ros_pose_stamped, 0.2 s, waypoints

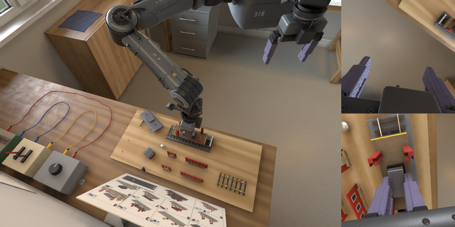R 380 -343 877, 0 -1 -100, -93 38 0, 23. L 316 -55 1201, 0 0 -100, 0 -100 0, 94. Base. Camera 773 -367 1611, -56 -7 -83, 1 100 -9
right_pose: {position: {x: 0.3804, y: -0.3434, z: 0.8766}, orientation: {x: 0.559, y: -0.829, z: 0.001, w: 0.003}}
right_gripper: {position: 0.0233}
left_pose: {position: {x: 0.3159, y: -0.0548, z: 1.2014}, orientation: {x: -1.000, y: 0.000, z: 0.000, w: 0.000}}
left_gripper: {position: 0.0940}
base: {forward: 0.0000, left: 0.0000, turn_left: 0.000}

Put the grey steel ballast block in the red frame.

right_pose: {position: {x: 0.3804, y: -0.3434, z: 0.8676}, orientation: {x: 0.559, y: -0.829, z: 0.001, w: 0.002}}
right_gripper: {position: 0.0383}
left_pose: {position: {x: 0.3159, y: -0.0548, z: 1.2015}, orientation: {x: -1.000, y: 0.000, z: 0.000, w: 0.000}}
